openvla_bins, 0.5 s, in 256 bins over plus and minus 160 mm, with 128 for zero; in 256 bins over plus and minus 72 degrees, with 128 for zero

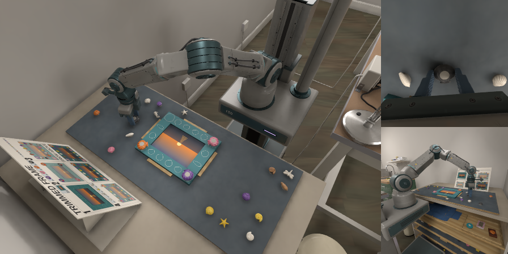R -244 -38 1063, 4 58 81, 18 -80 57, 42. Base. Camera 864, -4 -58 -82

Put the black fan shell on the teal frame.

130 113 107 128 130 131 74 128 128 128
